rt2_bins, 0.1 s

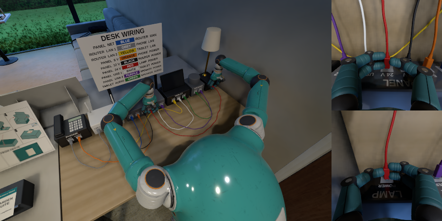R 563 -512 31, 0 0 -100, 0 100 0, 6, tips 0 -13 129, 12 11 130, -12 11 131. L 576 23 33, 0 -1 -100, 7 100 -1, 6, tips 0 13 129, 12 -11 131, -12 -10 131. Base. Camera -63 269 754, 60 -34 -72, -50 -87 -1

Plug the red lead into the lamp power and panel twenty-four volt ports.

0 129 128 128 128 128 128 255 128 128 128 128 128 128 128 128 128 130 128 128 128 128 128 255 128 128 128 128 128 128 128 128 128 128 128 128
